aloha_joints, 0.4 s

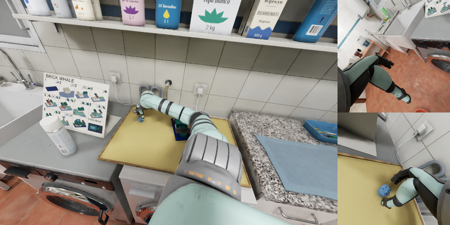R joints 8 64 2 85 64 -73 56, 458 -593 902, -1 1 -100, 83 -56 -1, 53, tips 13 7 105, 20 72 105, 5 73 105. L joints 76 55 -53 107 90 -105 97, 542 148 1094, 0 0 -100, -100 0 0, 81, tips 13 10 103, 18 -89 104, 3 -90 105. Torso joints 290. Base. Head -66 36. Camera 72 -81 1431, 28 -74 -61, -91 -41 7
[1.333, 0.954, -0.921, 1.859, 1.568, -1.837, 1.689, 1.00, 0.013, 0.010, 0.103, 0.018, -0.089, 0.104, 0.003, -0.090, 0.105, 0.139, 1.122, 0.036, 1.492, 1.114, -1.275, 0.982, 0.66, 0.013, 0.007, 0.105, 0.020, 0.072, 0.105, 0.005, 0.073, 0.105, 0.290, 0.000, 0.000, 0.000, -1.150, 0.629]

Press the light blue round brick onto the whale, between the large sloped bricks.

[1.332, 0.953, -0.921, 1.858, 1.568, -1.836, 1.688, 1.00, 0.013, 0.010, 0.103, 0.018, -0.089, 0.104, 0.003, -0.090, 0.105, 0.160, 1.110, 0.022, 1.481, 1.091, -1.284, 1.004, 0.66, 0.013, 0.006, 0.104, 0.020, 0.072, 0.105, 0.005, 0.072, 0.105, 0.290, 0.000, 0.000, 0.000, -1.150, 0.629]
